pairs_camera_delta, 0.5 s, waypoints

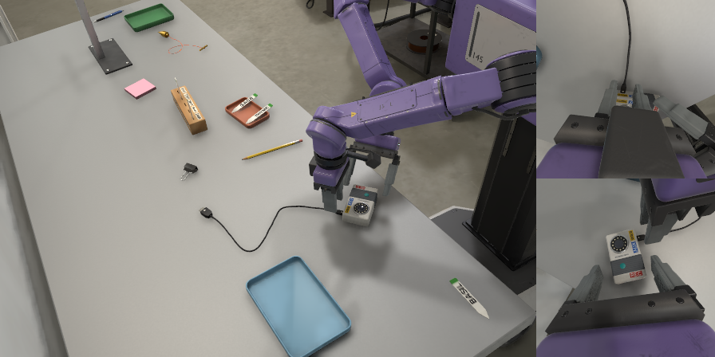R 227 16 1119, -22 97 12, -89 -25 38, 85. L 148 50 1099, 13 72 68, 42 -66 62, 30. Camera 862, -11 -71 -70

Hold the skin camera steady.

R: position x=+11 y=-51 z=-27 rotation rx=+0.1 ry=+0.1 rz=+0.0 | L: position x=-27 y=-45 z=-27 rotation rx=+0.0 ry=+0.1 rz=+0.0
